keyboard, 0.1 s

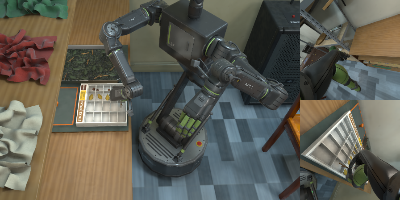R -96 1159 970, 17 84 52, -99 14 9, 0, tips 18 37 106, 19 53 108, 7 44 66, -10 41 59, -22 41 54. L 182 846 616, 0 100 0, 72 0 69, 96, tips 15 12 123, 21 -106 124, 4 -106 125, -13 -107 122, -28 -104 102. Base. Camera 1231, 4 77 64, 100 -5 0

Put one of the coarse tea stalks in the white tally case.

R> a1 f7
